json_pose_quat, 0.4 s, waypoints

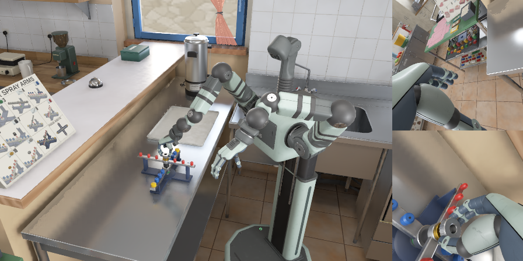R 533 -228 128, -1 1 -100, 66 -75 -1, 26, tips 14 20 104, 20 58 105, 5 59 105, -8 34 48. L 494 270 354, 0 0 -100, -100 0 0, 81, tips 13 10 103, 18 -89 104, 3 -89 105, -11 -90 102. Base. Camera 975 1039 1005, -38 -79 -49, -90 43 0
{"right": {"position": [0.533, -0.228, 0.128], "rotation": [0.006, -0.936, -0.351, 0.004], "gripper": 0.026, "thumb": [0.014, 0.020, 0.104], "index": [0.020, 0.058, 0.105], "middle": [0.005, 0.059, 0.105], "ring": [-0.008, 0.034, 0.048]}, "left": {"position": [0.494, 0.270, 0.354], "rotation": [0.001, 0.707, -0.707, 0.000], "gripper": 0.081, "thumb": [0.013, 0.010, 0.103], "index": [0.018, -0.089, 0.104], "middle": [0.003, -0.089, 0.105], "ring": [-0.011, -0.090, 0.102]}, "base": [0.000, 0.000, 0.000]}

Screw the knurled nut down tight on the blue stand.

{"right": {"position": [0.532, -0.228, 0.127], "rotation": [0.004, -0.977, -0.214, 0.006], "thumb": [0.013, 0.020, 0.104], "index": [0.020, 0.059, 0.105], "middle": [0.005, 0.060, 0.105], "ring": [-0.008, 0.034, 0.049]}, "left": {"position": [0.494, 0.269, 0.354]}}
